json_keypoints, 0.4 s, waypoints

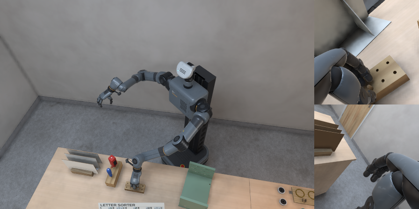R 558 -422 338, 12 -3 -99, 96 -26 13, 67, tips 17 5 124, 27 88 125, 6 88 124, -16 89 121. L 714 169 52, 0 0 -100, -76 -65 0, 18, tips 17 -30 123, 25 -64 124, 6 -64 124, -13 -40 67. Base. Camera 946 838 1778, -38 -52 -77, -79 62 -4
{"right": {"points": [543.8, -418.7, 456.7, 517.0, -410.9, 332.2, 599.8, -433.8, 343.1], "thumb": [16.6, 5.0, 123.6], "index": [27.3, 87.9, 124.5], "middle": [5.6, 88.3, 124.4], "ring": [-16.3, 88.5, 121.1]}, "left": {"points": [713.8, 169.1, 171.8, 699.8, 156.7, 51.8, 728.6, 181.4, 51.9], "thumb": [16.7, -29.5, 123.5], "index": [25.0, -63.8, 124.4], "middle": [5.6, -64.0, 124.5], "ring": [-13.1, -40.2, 66.8]}, "base": [0.0, 0.0, 0.000]}

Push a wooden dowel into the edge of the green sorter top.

{"right": {"points": [543.9, -418.5, 456.7, 517.1, -410.8, 332.2, 599.9, -433.7, 343.1], "thumb": [15.9, 4.8, 123.4], "index": [26.8, 88.1, 124.5], "middle": [5.6, 89.0, 124.3], "ring": [-15.9, 89.3, 120.8]}, "left": {"points": [714.5, 168.9, 165.8, 700.4, 156.4, 45.7, 729.5, 181.2, 45.8], "thumb": [16.7, -29.3, 123.5], "index": [24.8, -64.0, 124.5], "middle": [5.6, -64.1, 124.9], "ring": [-13.1, -40.3, 66.6]}}
